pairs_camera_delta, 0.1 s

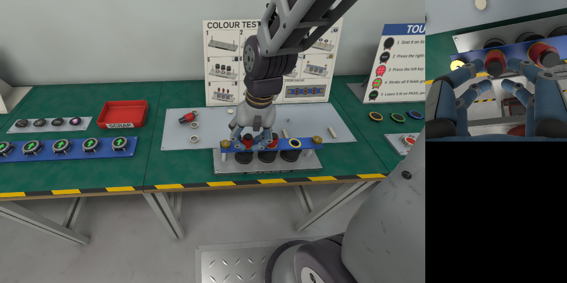R 103 2 545, 0 63 78, 100 7 -5, 35, tips 18 -26 147, 18 25 147, -18 16 144, -18 -16 144. Base. Head -4 51. Camera 546, 0 -63 -78

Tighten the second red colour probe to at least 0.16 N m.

position x=+9 y=-1 z=+1 rotation rx=+0.0 ry=-18.9 rz=-23.3 grip=+1 thumb thumb_x=+0 thumb_y=+0 thumb_z=-1 index index_x=+0 index_y=+0 index_z=-1 middle middle_x=+0 middle_y=+7 middle_z=+2 ring ring_x=+0 ring_y=-6 ring_z=+2 | base forward=+0 left=+0 turn_left=+0.0
